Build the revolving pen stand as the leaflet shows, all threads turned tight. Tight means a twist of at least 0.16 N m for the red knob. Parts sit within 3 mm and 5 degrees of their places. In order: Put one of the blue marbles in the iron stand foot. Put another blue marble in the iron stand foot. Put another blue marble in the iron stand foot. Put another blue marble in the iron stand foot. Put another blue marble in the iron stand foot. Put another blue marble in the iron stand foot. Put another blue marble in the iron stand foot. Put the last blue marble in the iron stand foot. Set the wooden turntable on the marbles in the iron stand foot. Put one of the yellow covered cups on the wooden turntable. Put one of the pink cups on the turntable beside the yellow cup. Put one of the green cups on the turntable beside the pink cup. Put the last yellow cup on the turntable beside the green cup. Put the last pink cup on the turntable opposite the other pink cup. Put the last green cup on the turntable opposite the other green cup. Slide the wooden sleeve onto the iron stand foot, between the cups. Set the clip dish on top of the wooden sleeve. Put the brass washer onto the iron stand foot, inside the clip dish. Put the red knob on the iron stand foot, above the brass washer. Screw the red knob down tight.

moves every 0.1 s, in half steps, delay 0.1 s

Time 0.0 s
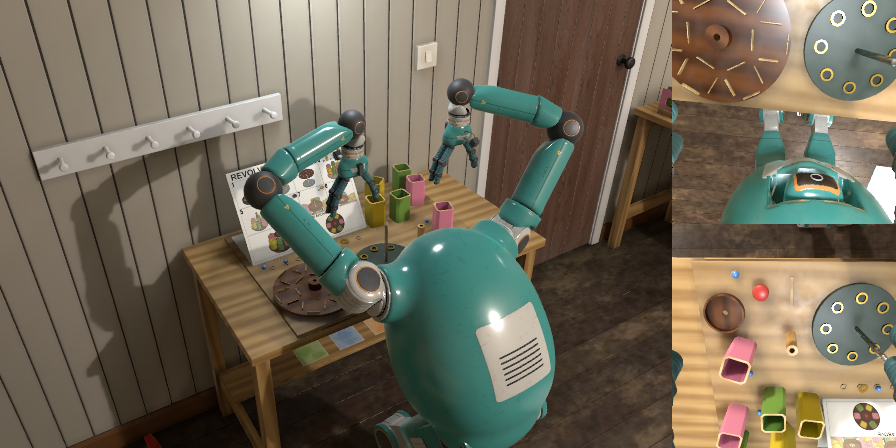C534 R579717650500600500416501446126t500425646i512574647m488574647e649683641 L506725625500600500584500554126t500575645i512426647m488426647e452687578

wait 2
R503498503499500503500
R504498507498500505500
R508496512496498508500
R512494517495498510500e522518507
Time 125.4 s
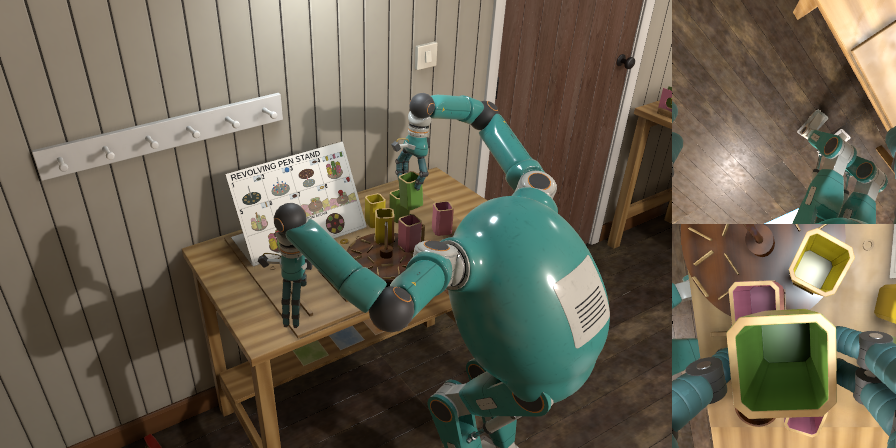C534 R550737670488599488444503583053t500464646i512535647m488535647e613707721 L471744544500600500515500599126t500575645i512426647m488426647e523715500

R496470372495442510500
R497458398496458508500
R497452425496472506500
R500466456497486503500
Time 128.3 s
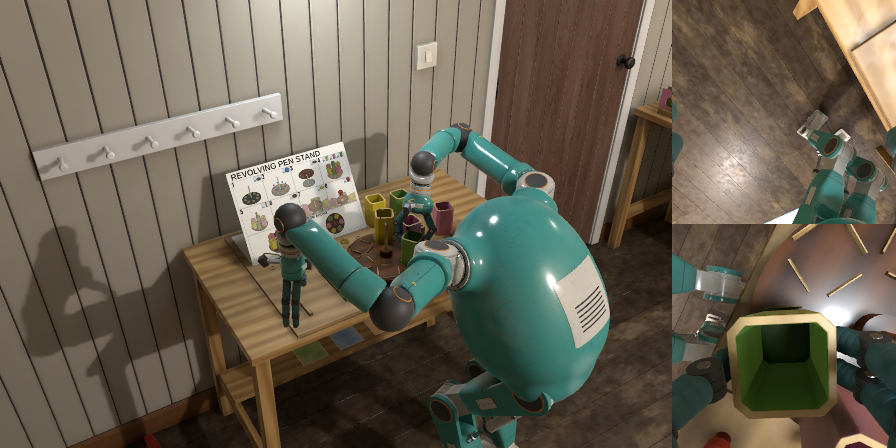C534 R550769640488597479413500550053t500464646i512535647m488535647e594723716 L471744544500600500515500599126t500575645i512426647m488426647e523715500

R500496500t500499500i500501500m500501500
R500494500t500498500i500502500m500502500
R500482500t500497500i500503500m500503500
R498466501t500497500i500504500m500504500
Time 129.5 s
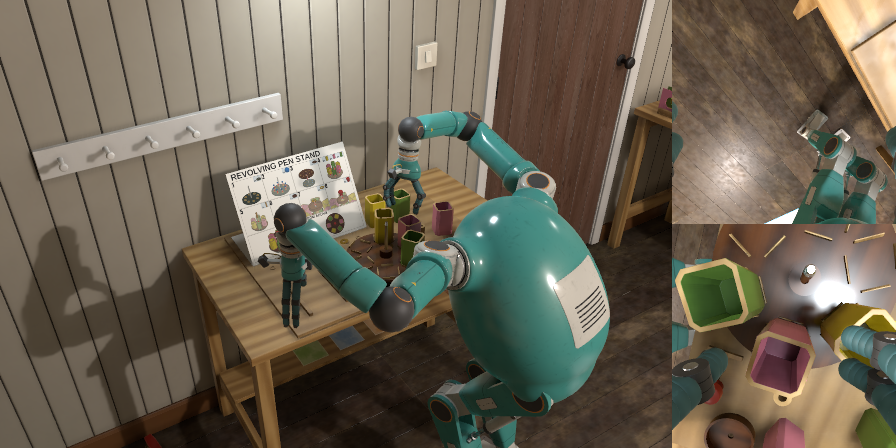C534 R543750662492598484425504566071t500455646i512544647m488543647e600714718 L471744544500600500515500599126t500575645i512426647m488426647e523715500

R457526622511542488500e509508508
R457528621511540490500e501504502
R458528618512538492500e496506499
R460524613511534494500e488504496
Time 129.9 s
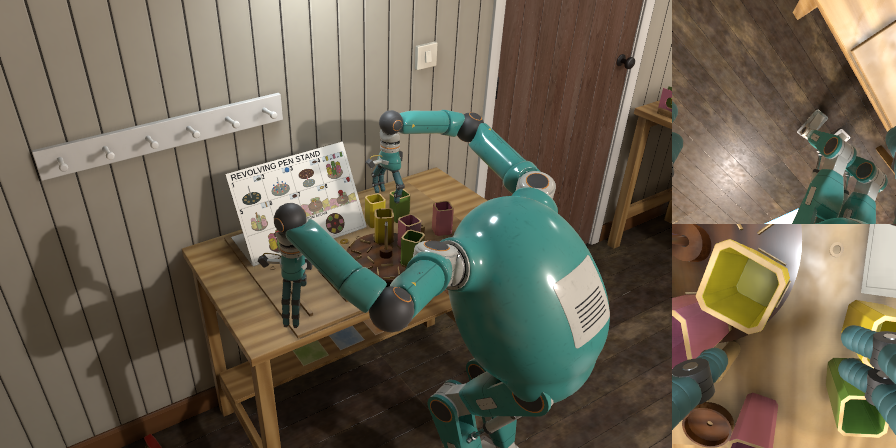C534 R534756689498600493450505586071t500455646i512544647m488543647e602716719 L471744544500600500515500599126t500575645i512426647m488426647e523715500

R466512598509524497500
R472498579508516497500
R480484551
R488482527503502501500
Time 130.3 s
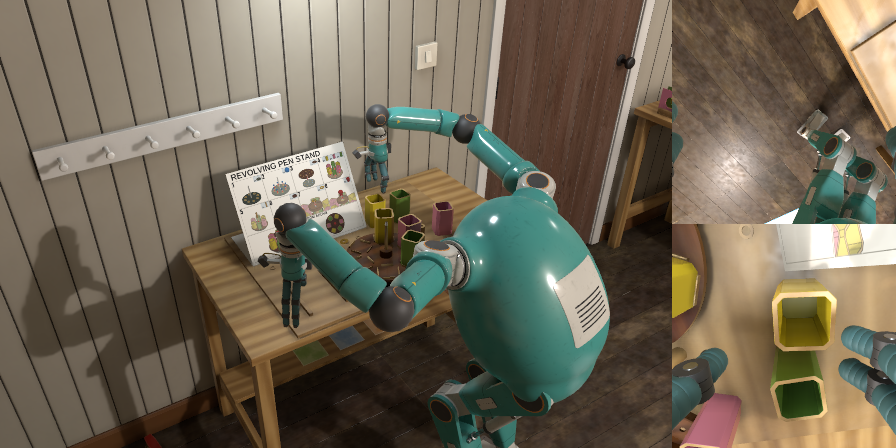C534 R528758709501600499465502594071t500455646i512544647m488543647e600717718 L471744544500600500515500599126t500575645i512426647m488426647e523715500

R495512510
R499550503
R498564501
R500556500
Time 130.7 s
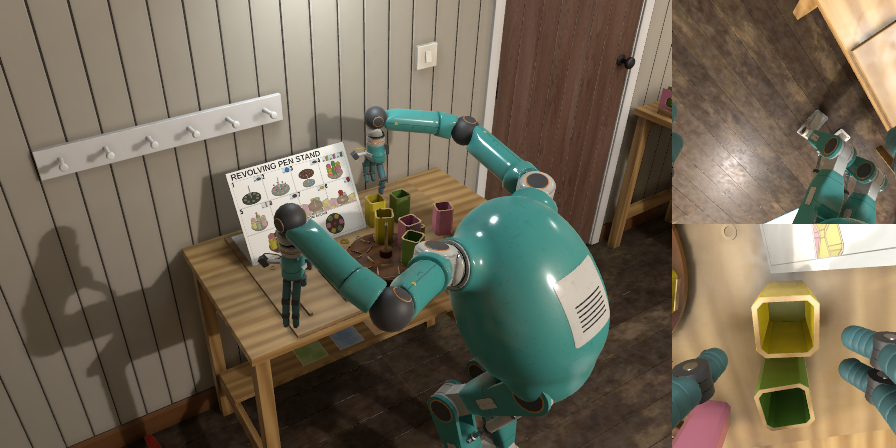C534 R527763712500600500465501594071t500455646i512544647m488543647e599718718 L471744544500600500515500599126t500575645i512426647m488426647e523715500

R499534498
hold
hold
hold
R501522502500502500500
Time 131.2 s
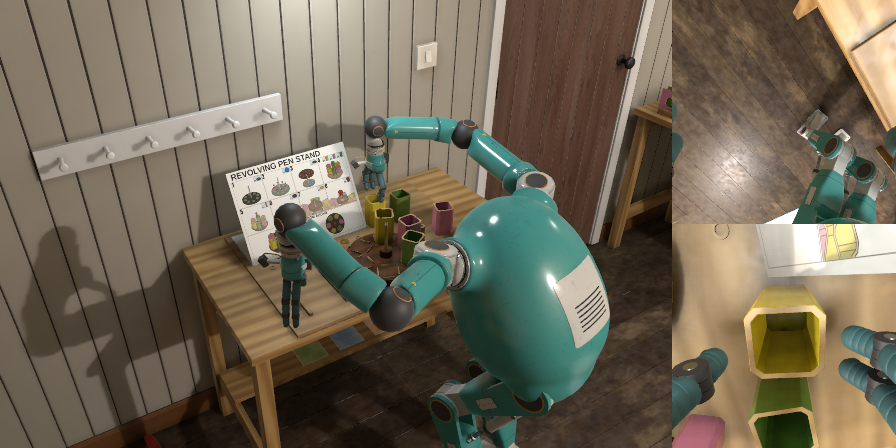C534 R526769712500600500465500594071t500455646i512544647m488543647e599722719 L471744544500600500515500599126t500575645i512426647m488426647e523715500

R501544502
R501544502
R500528500t500504500i500496500m500496500
R500518500t500505500i500495500m500495500
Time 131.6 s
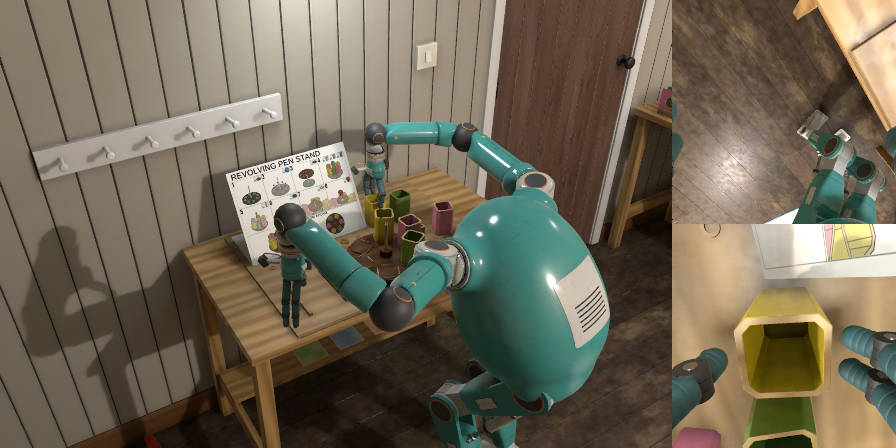C534 R526776712500600500466500594071t500455646i512544647m488543647e600726720 L471744544500600500515500599126t500575645i512426647m488426647e523715500

R500512500t500505500i500495500m500495500
R500508500t500505500i500495500m500495500
Rt500505500i500495500m500495500
R500500500t500505500i500495500m500495500
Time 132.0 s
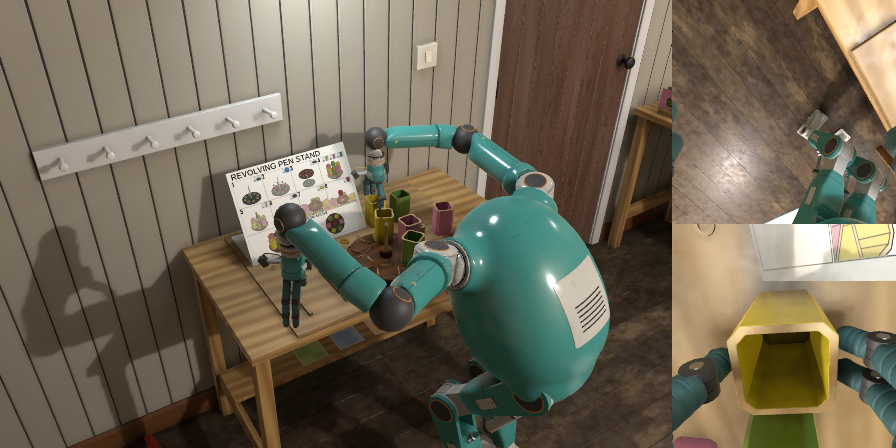C534 R527779712500600500466500594061t500460646i512539647m488538647e600727721 L471744544500600500515500599126t500575645i512426647m488426647e523715500

Rt500505500i500495500m500495500
Rt500501500i500499500m500499500
Rt500505499i500497499m500497499
Rt500509498i500494499m500494499
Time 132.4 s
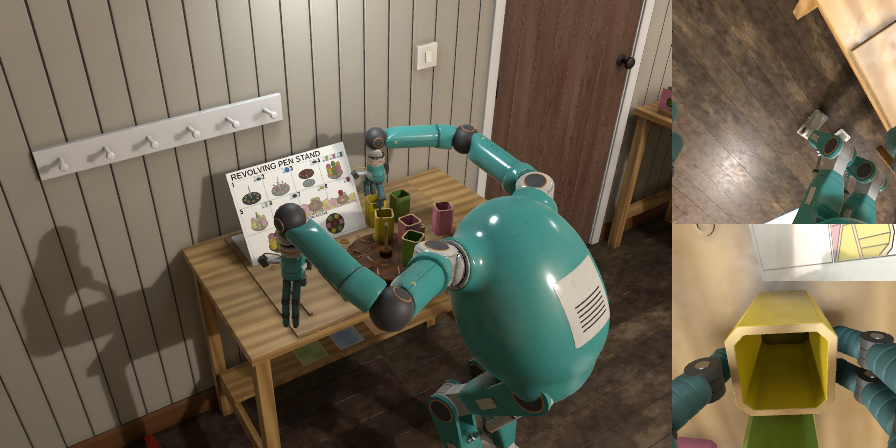C534 R527779712500600500466500594055t500463646i512535647m488536647e600727721 L471744544500600500515500599126t500575645i512426647m488426647e523715500

Rt500512497i500491498m500491498
R500496500
R500478500t500512498i500490499m500490499
R500454500i500491499
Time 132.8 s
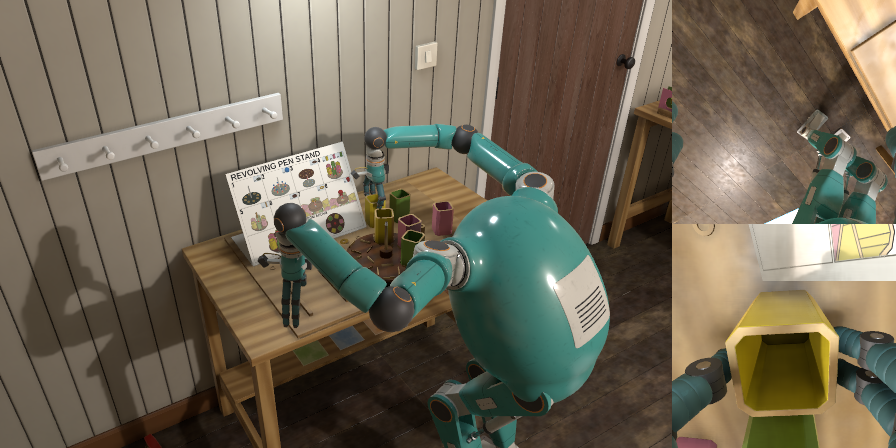C534 R527779712500600500466500594053t500465645i512535646m488535646e600727721 L471744544500600500515500599126t500575645i512426647m488426647e523715500

R499432498
R499420498
R497412499
R497408499e488446477
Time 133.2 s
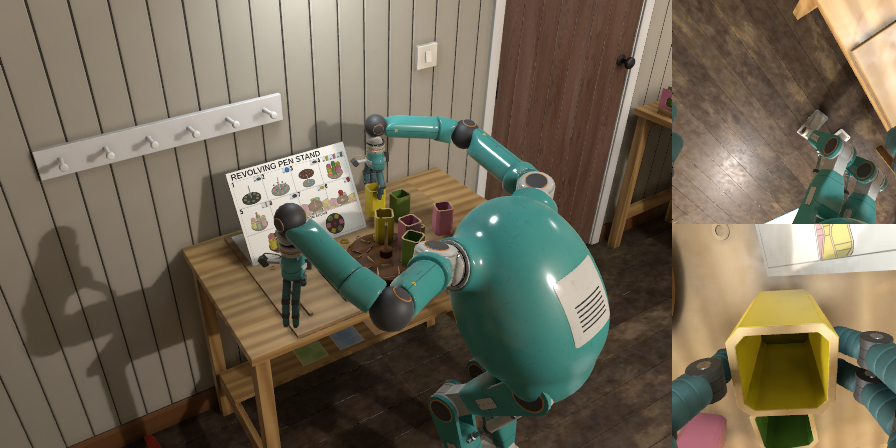C534 R526765712500600500466500594053t500465645i512535647m488535647e599721719 L471744544500600500515500599126t500575645i512426647m488426647e523715500

R499398496e493428468
R501392491502498499500e495418460
R502406474502490499500e493432460
R498428452500482500500e491446463
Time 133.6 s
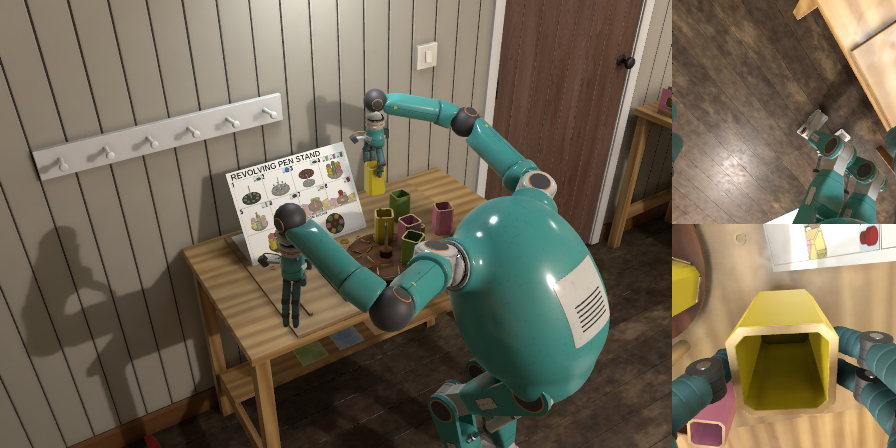C534 R526744711500600500466500594053t500465645i512535647m488535647e597706712 L471744544500600500515500599126t500575645i512426647m488426647e523715500

R492458420500472500500e488460466
R481484396500464500500e476476466
R468512382500454500500e457494462
R457530380500448500500
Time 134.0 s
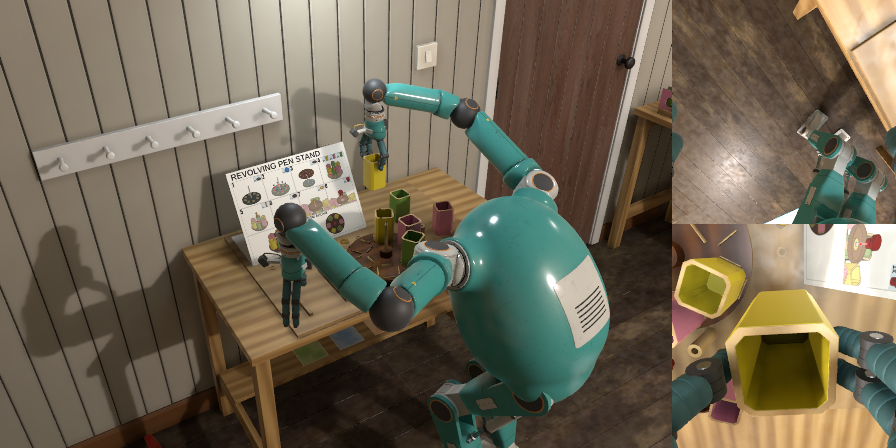C534 R524733695500600500447500585053t500465645i512535647m488535647e594697704 L471744544500600500515500599126t500575645i512426647m488426647e523715500

R452538385500446500500
R451538394500448500500
R456540397500448500500
R464542396498448501500
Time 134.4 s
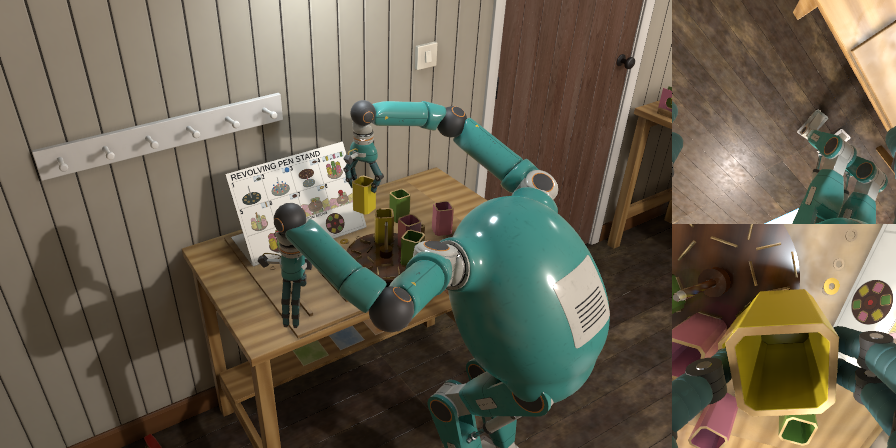C534 R514740670500600501418500558053t500465645i512535647m488535647e582700693 L471744544500600500515500599126t500575645i512426647m488426647e523715500

R486542397498452501500
R512540399500454500500
R546536406500458500500e496502495
R571532412500460500500e508496510
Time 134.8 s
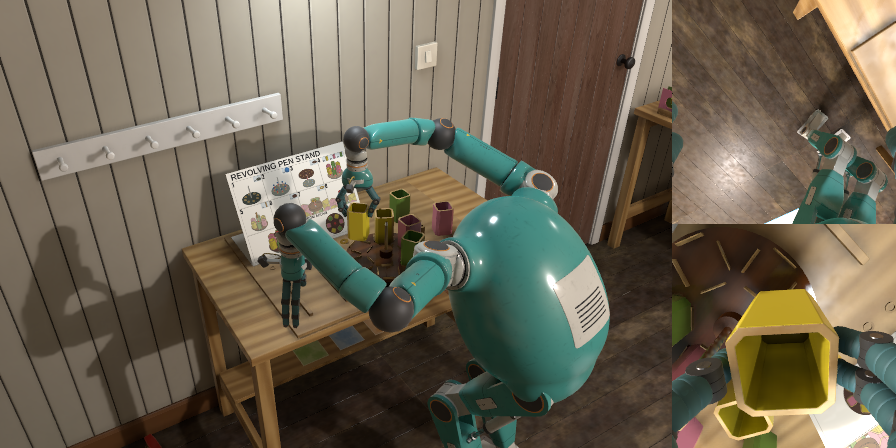C534 R510749647501600501403500524053t500465645i512535647m488535647e573705684 L471744544500600500515500599126t500575645i512426647m488426647e523715500

R576514432500472500500e513492514
R563498451498482501500e509490508
R536486469
R513488483499498498500
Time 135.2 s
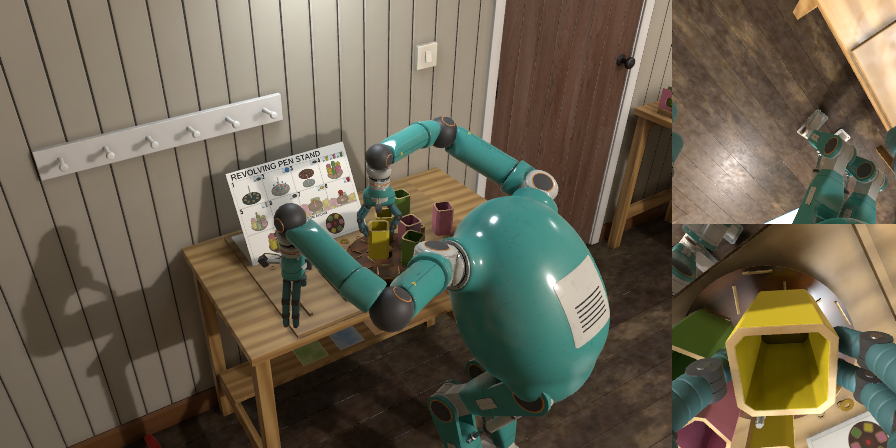C534 R525753631500600501400500501053t500465645i512535647m488535647e575703685 L471744544500600500515500599126t500575645i512426647m488426647e523715500

R511520494
R517556500
R518566502
R513554502
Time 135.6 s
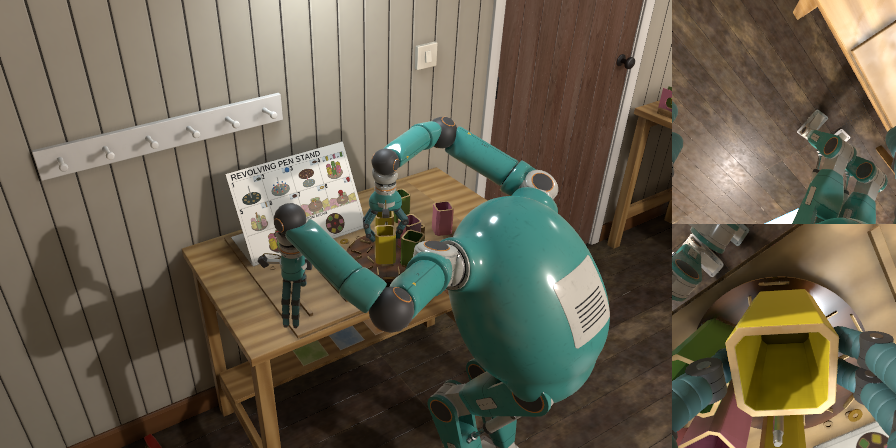C534 R529758628500600500400500500053t500465645i512535647m488535647e575705686 L471744544500600500515500599126t500575645i512426647m488426647e523715500

R506530500
hold
R500500500
hold
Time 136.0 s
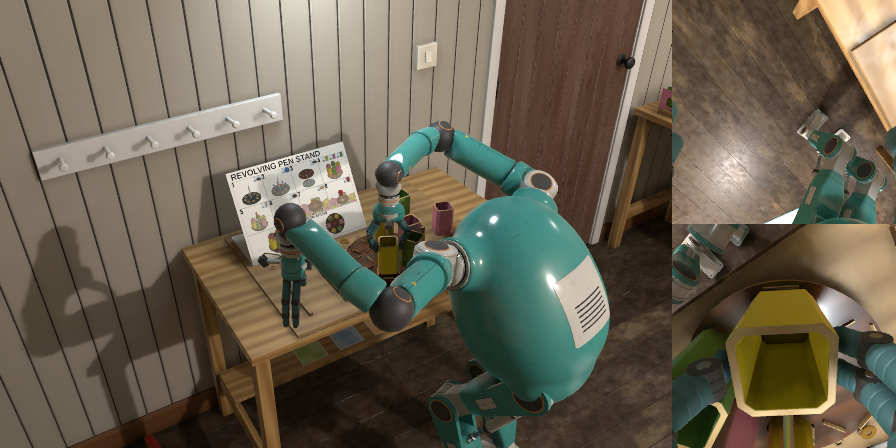C534 R530765628500600500400500500053t500465645i512535647m488535647e574709688 L471744544500600500515500599126t500575645i512426647m488426647e523715500

R501500502
R501508502
R503516503501500502500
R503518503
R501514502
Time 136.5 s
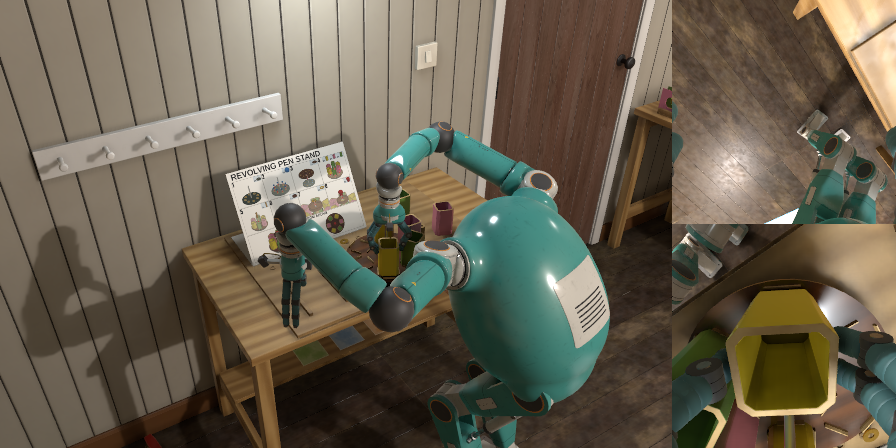C534 R531767629500600500400500500053t500465645i512535647m488535647e574709689 L471744544500600500515500599126t500575645i512426647m488426647e523715500

R500510500
R500506500
hold
R500502500
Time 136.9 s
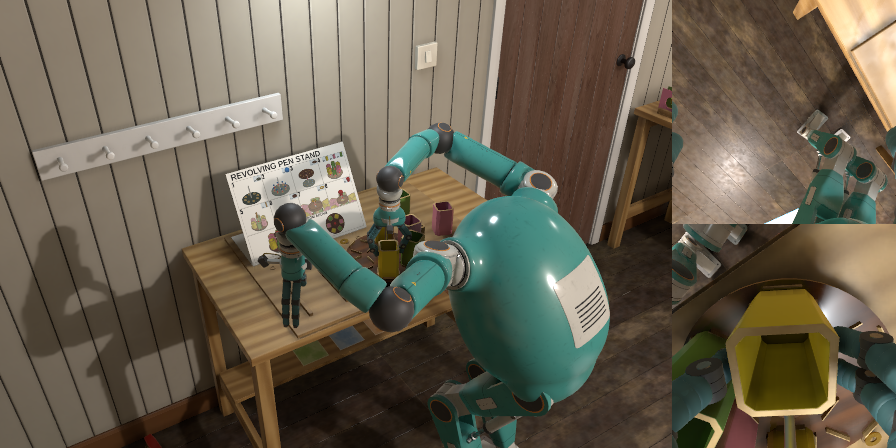C534 R531769629500600500400500500053t500465645i512535647m488535647e574711690 L471744544500600500515500599126t500575645i512426647m488426647e523715500

hold
hold
R500500500t500506499i500495499m500495499
R500498500t500499500i500499500m500499500e504492501
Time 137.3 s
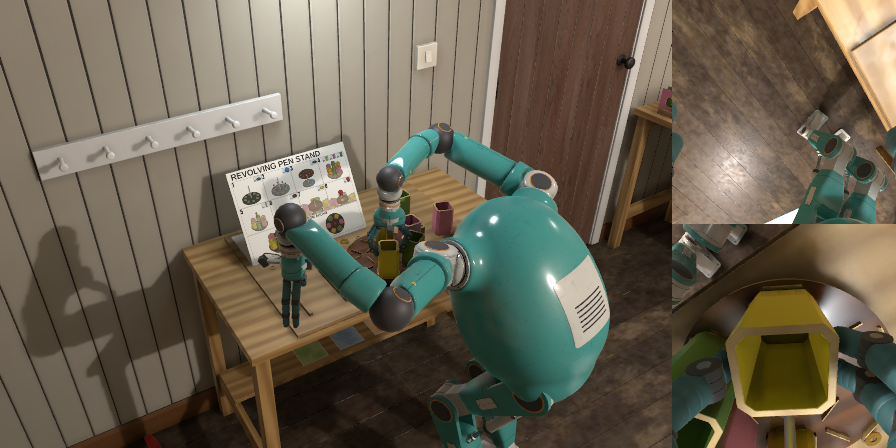C534 R531769629500600500400500500053t500465645i512535647m488535647e574711690 L471744544500600500515500599126t500575645i512426647m488426647e523715500

Rt500498500i500502500m500502500
R500494500t500498500i500503500m500503500
R500482500t500497500i500504500m500504500
R501466502t500495500i500506500m500506500
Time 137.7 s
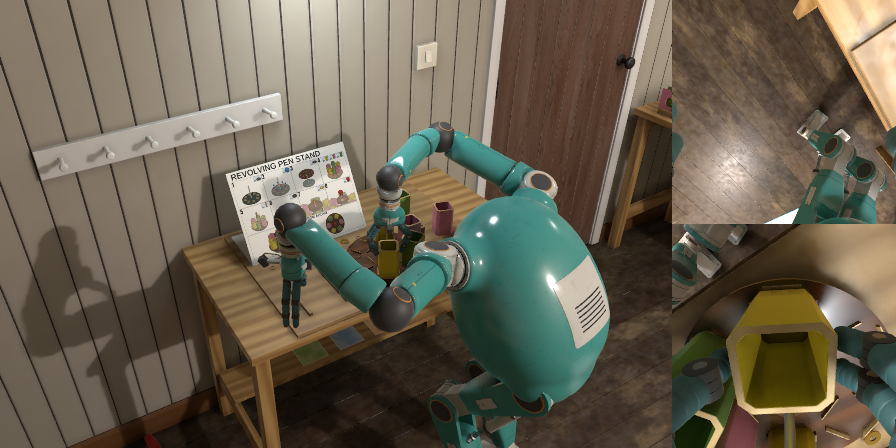C534 R531768629500600500400500500058t500462645i512537647m488537647e574709690 L471744544500600500515500599126t500575645i512426647m488426647e523715500

R503450503i500504500m500504500
R507436508498502501500t500496500i500503500m500503500
R516430522499512503500t500497500i500503500m500503500
R531436540500526500500
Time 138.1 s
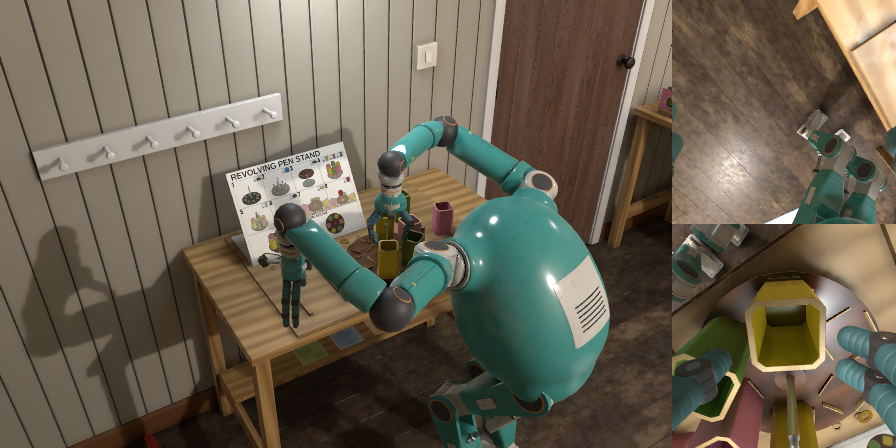C534 R532756631499600500400499502067t500457645i512542647m488542647e576705690 L471744544500600500515500599126t500575645i512426647m488426647e523715500

R549456563500540500500t500498500e557468550
R562480582500550500500e576476569
R570502594499560498500e588490578
R574518599499568498500e597502579
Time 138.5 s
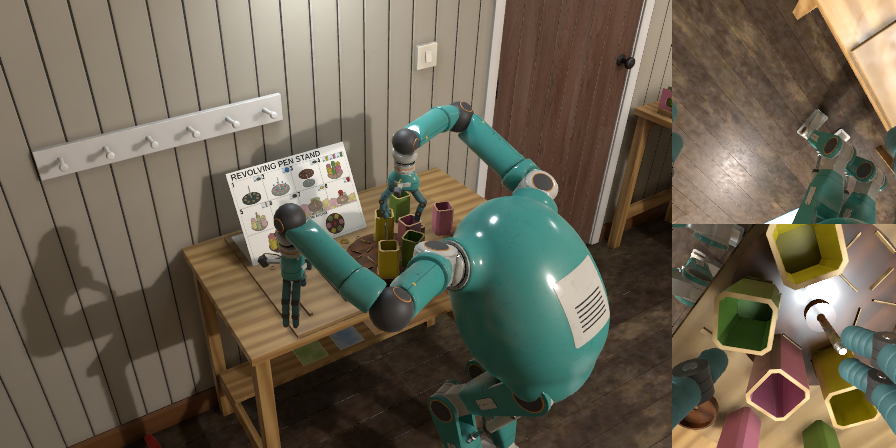C534 R543749646498600500406498534071t500455645i512543647m488544647e589698700 L471744544500600500515500599126t500575645i512426647m488426647e523715500

R572530598499570498500e601508571
R571536596499572498500e606512563
R573536596499570498500e612518555
R574536597499568498500e617522546
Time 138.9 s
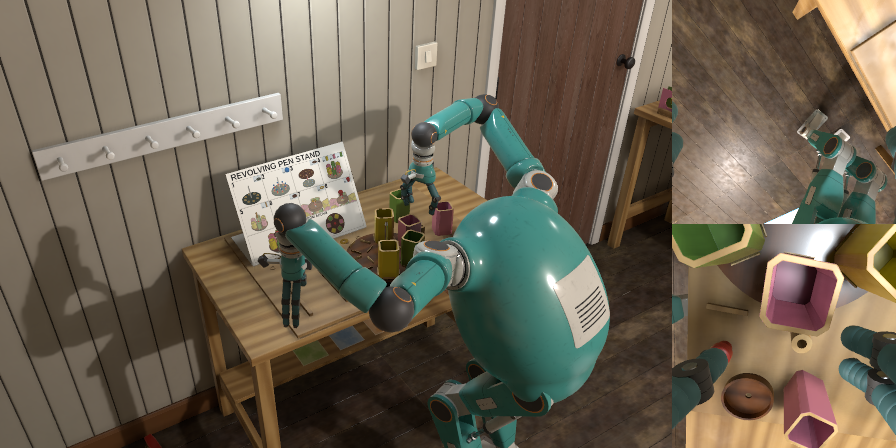C534 R559755667499600499436500577071t500455645i512543647m488544647e612700717 L471744544500600500515500599126t500575645i512426647m488426647e523715500

R572538598499562498500e618526536
R568536593500554500500e614530524
R559528579502540499500e598528515
R547520564501524497500e576520506
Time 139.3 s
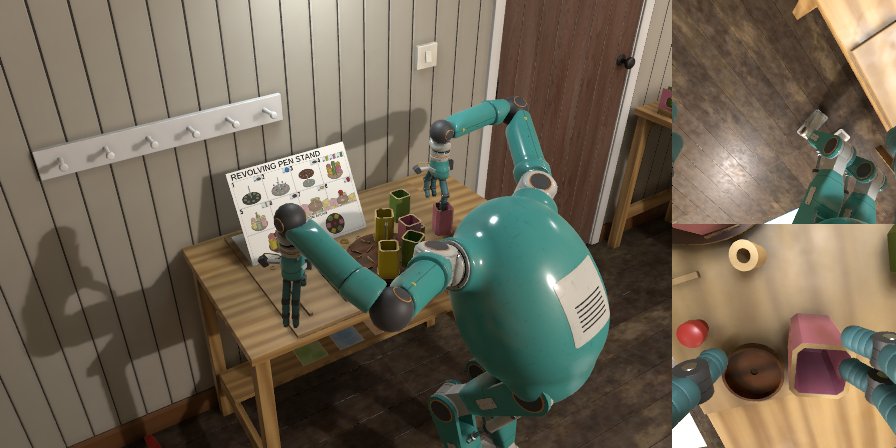C534 R575763688499600499476501597071t500455645i512543647m488544647e638706725 L471744544500600500515500599126t500575645i512426647m488426647e523715500

R531508542499510498500
R517502526
R508514512502500499500
R501530504
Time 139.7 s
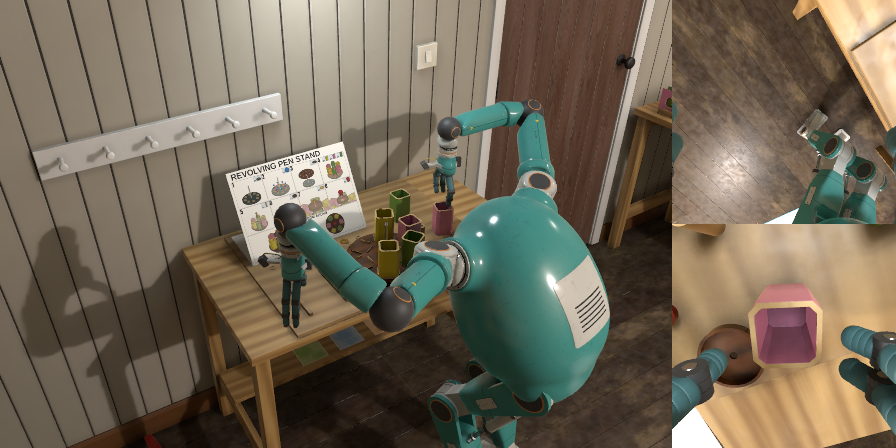C534 R582765696499600499483501599071t500455645i512543647m488544647e650709726 L471744544500600500515500599126t500575645i512426647m488426647e523715500

R499526498
hold
R500500500
hold
R500502500
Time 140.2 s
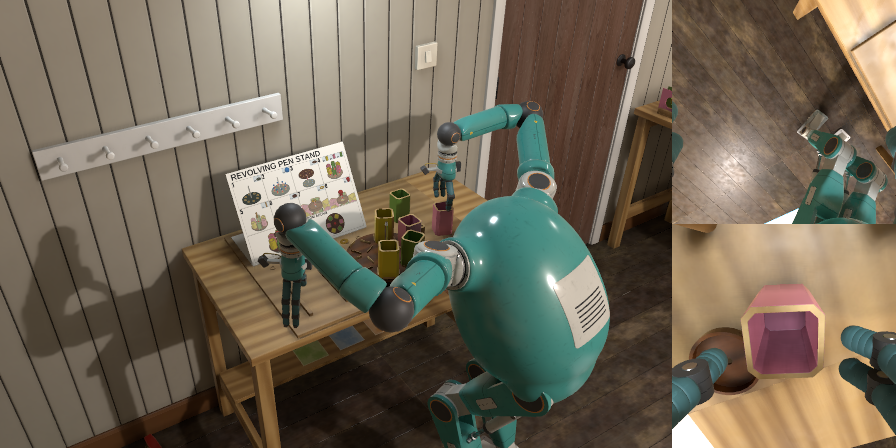C534 R582769696500600500483500599071t500455645i512543647m488544647e650711726 L471744544500600500515500599126t500575645i512426647m488426647e523715500

R498520501
R497540499
R497538499
R500528500t500504500i500496500m500496500
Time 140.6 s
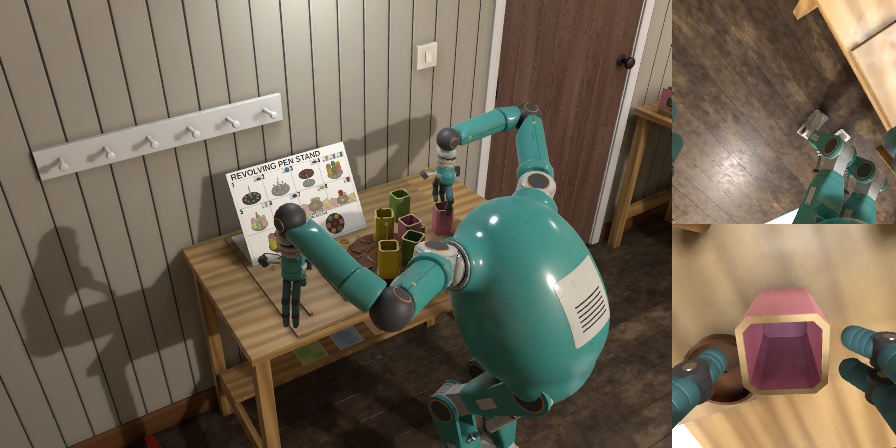C534 R581775696500600500483500599071t500455645i512543647m488544647e649712727 L471744544500600500515500599126t500575645i512426647m488426647e523715500

R500518500t500505500i500495500m500495500
R500512500t500505500i500495500
Rt500505500i500495500m500495500
Rt500505500i500495500m500495500
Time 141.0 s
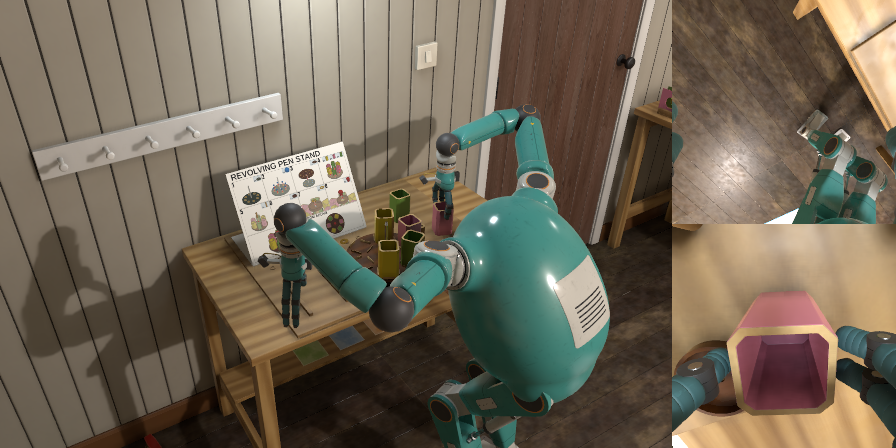C534 R581778696500600500483500599062t500460645i512539647m488539647e649714728 L471744544500600500515500599126t500575645i512426647m488426647e523715500

R500500500t500505500i500495500m500495500
Rt500505500i500495500m500495500
Rt500501500i500499500m500499500
Rt500504499i500497499m500497499
Rt500509499i500494499m500494499
Rt500512498i500491499m500491499
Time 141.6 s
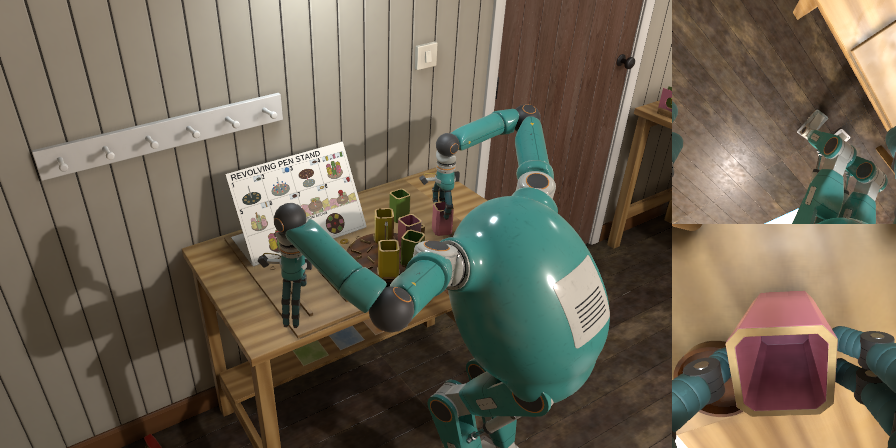C534 R581778696500600500483500599054t500464645i512535646m488535647e649714728 L471744544500600500515500599126t500575645i512426647m488426647e523715500

R498496501
R494482506t500512498i500490499m500490499
R490462514e498484494
R484442520e497476492
R481428519m500491498e493474492
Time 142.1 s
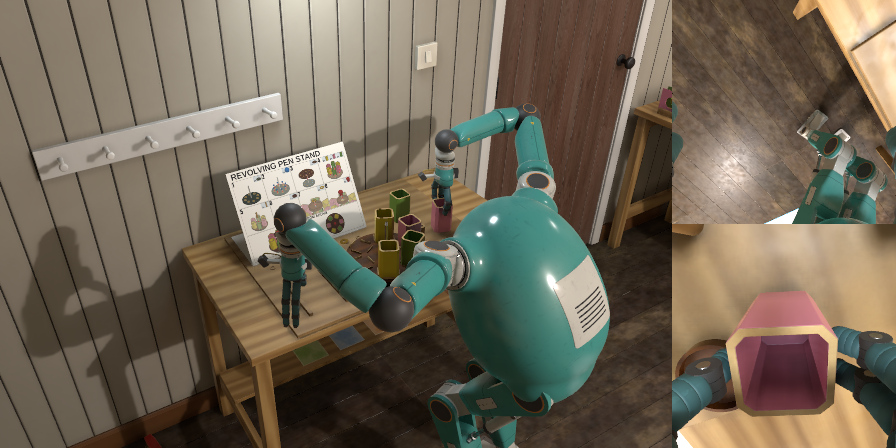C534 R580774698500600500483500599053t500464645i512535647m488535647e649713727 L471744544500600500515500599126t500575645i512426647m488426647e523715500

R480422509
R477424500500498500500
R451432500500496500500
R420444508500494500500
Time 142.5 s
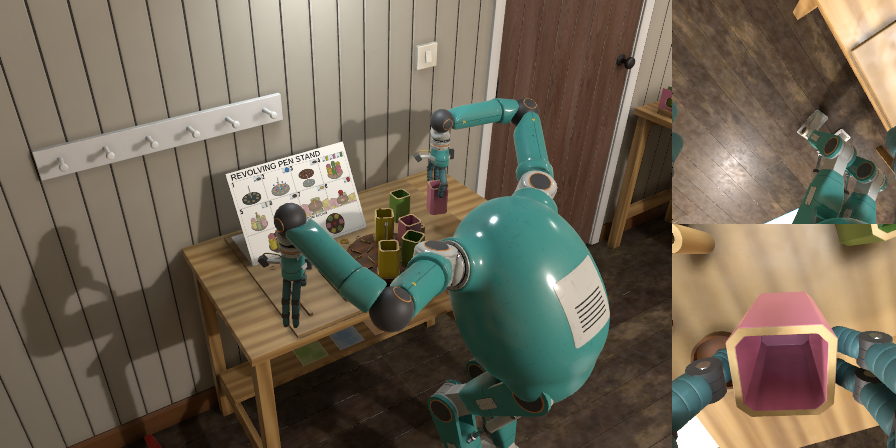C534 R575758700500600500483500598053t500464645i512535647m488534647e646707725 L471744544500600500515500599126t500575645i512426647m488426647e523715500

R395462515500492500500e400478486
R385478516500490500500
R386490512503488501500
R390502506503488501500
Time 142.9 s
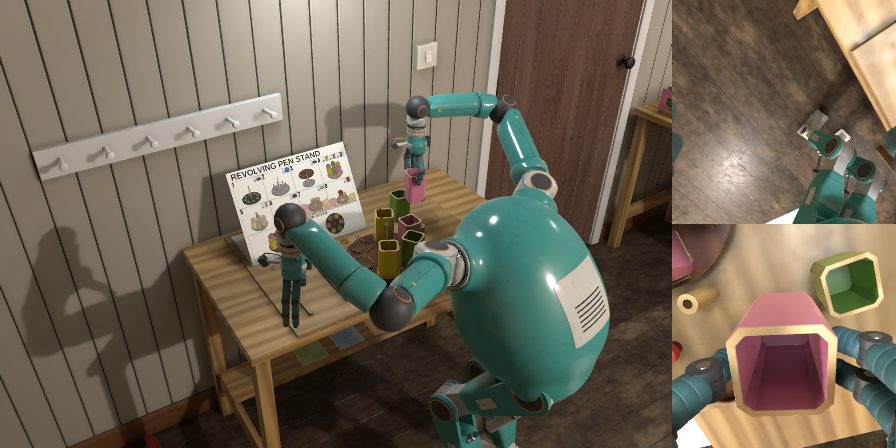C534 R554749703500600499477501597053t500464645i512535647m488534647e625703723 L471744544500600500515500599126t500575645i512426647m488426647e523715500

R389510496501488502500
R387516484501488502500
R393520460501488502500
R407524439501488502500e410506442
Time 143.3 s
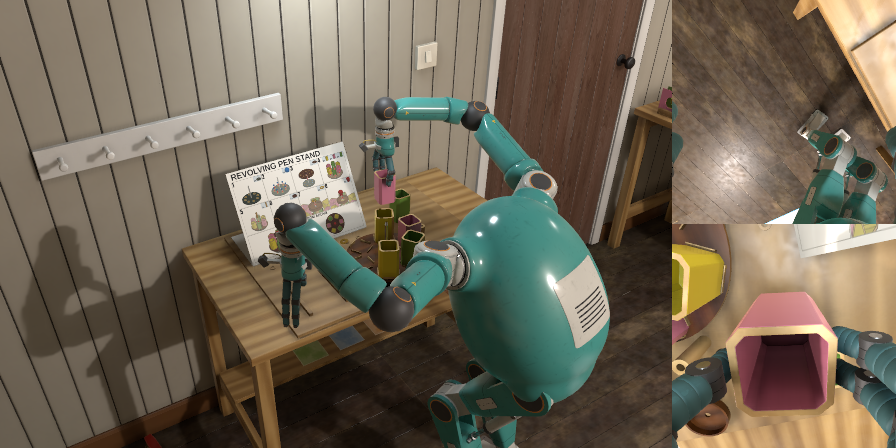C534 R530750702500600499468501595053t500464645i512535647m488534647e602705715 L471744544500600500515500599126t500575645i512426647m488426647e523715500

R431522422501488502500
R452518415501488502500
R471516421503492501500
R484512427500492500500
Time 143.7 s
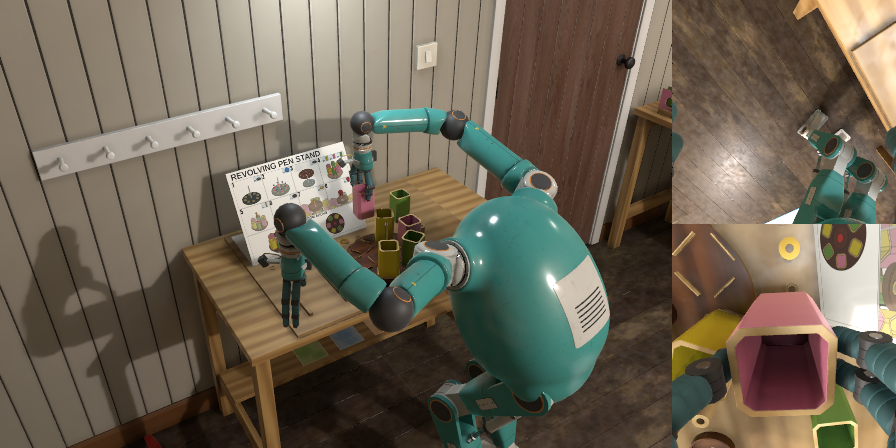C534 R514755686500600500459500591053t500464645i512535647m488534647e586707703 L471744544500600500515500599126t500575645i512426647m488426647e523715500

R489510425500492500500
R493512418500492500500
R497514404500492500500
R499514392500492500500
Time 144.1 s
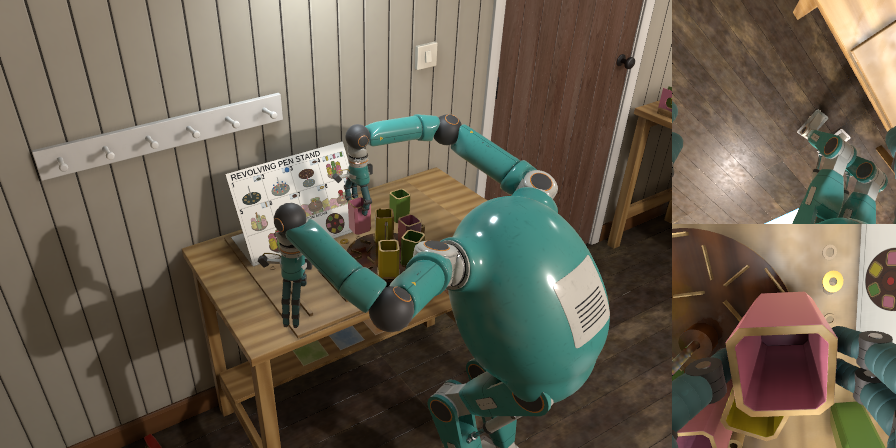C534 R511758669500600500454500589053t500464645i512535647m488534647e580707696 L471744544500600500515500599126t500575645i512426647m488426647e523715500

R501510392498494501500
R502508402498494501500
R503504427
R502504455
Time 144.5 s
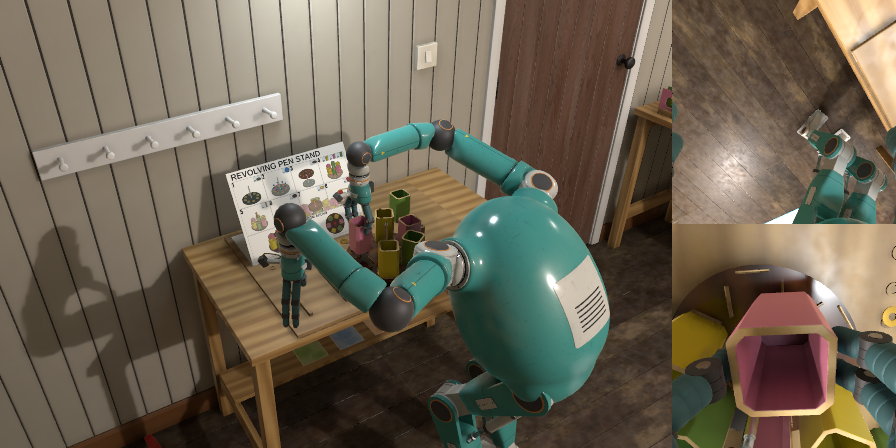C534 R511760646500600500449500586053t500464645i512535647m488534647e574707687 L471744544500600500515500599126t500575645i512426647m488426647e523715500

R501516478
R502530493
R502524499
hold
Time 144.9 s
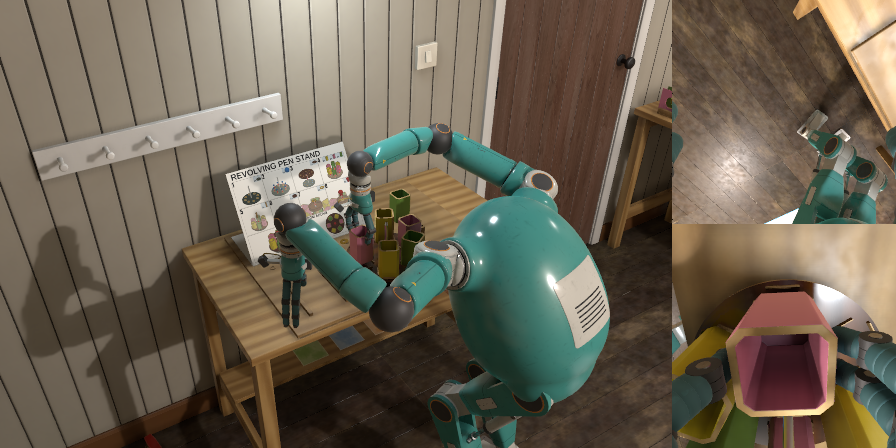C534 R511764640500600500449500586053t500464645i512535647m488534647e572708684 L471744544500600500515500599126t500575645i512426647m488426647e523715500

hold
hold
R501508502e503496501
R501518502501498502500
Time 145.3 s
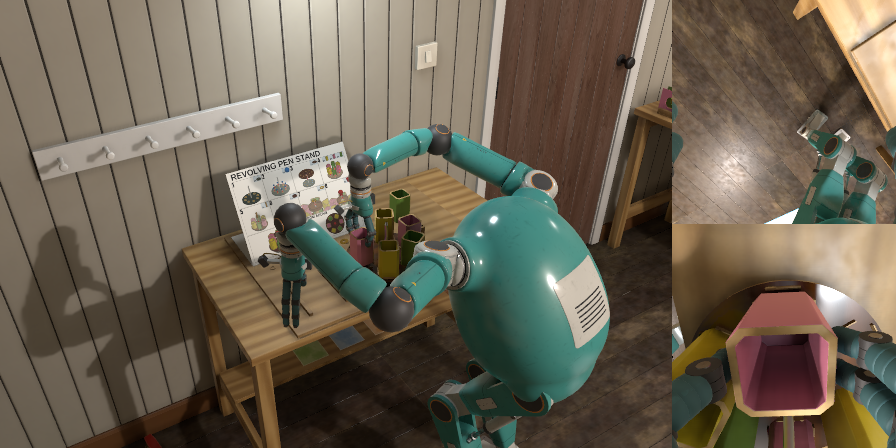C534 R511765640500600500449500586053t500464645i512535647m488534647e572709684 L471744544500600500515500599126t500575645i512426647m488426647e523715500

R501518502
R501514502
R500508500
R500506500
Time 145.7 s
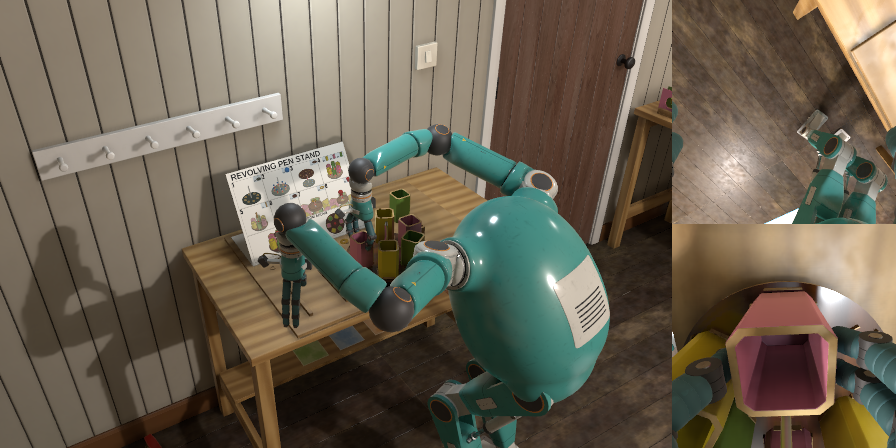C534 R512769640499600500448499586053t500464645i512535647m488534647e572710685 L471744544500600500515500599126t500575645i512426647m488426647e523715500

hold
hold
hold
hold
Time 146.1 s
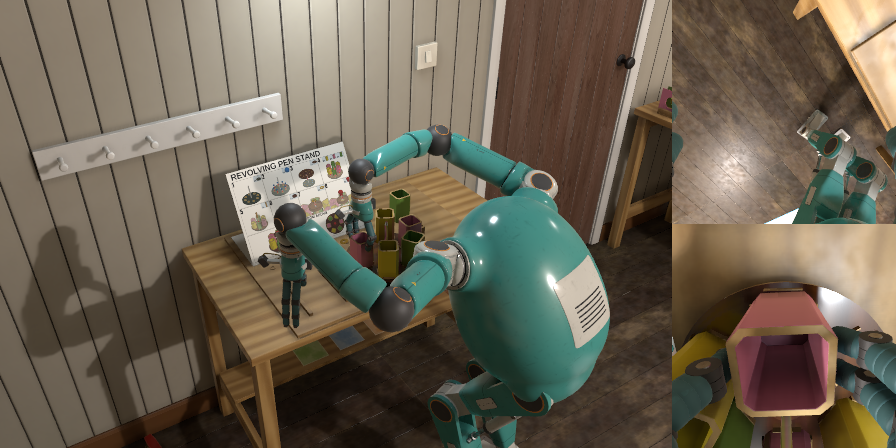C534 R512769640499600500448500586053t500464645i512535647m488534647e572710685 L471744544500600500515500599126t500575645i512426647m488426647e523715500

Rt500506499i500495499m500496499
R500498500t500499500i500499500m500499500
Rt500498500i500502500m500501500
R500494500t500498500i500503500m500503500
R500482500t500497500i500504500m500504500
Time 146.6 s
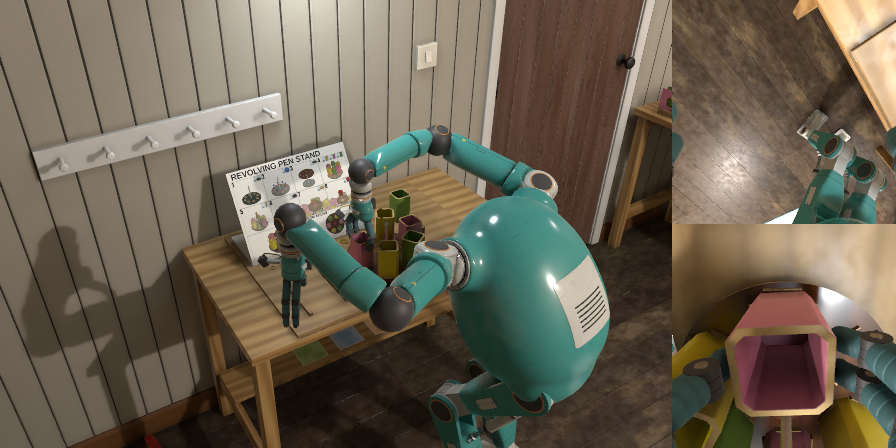C534 R512769640499600500448500586056t500462646i512535647m488535647e572710685 L471744544500600500515500599126t500575645i512426647m488426647e523715500

R500466500t500495500i500506500m500506500
R503448503
R505436509m500504500
R513432525t500497500i500503500m500503500
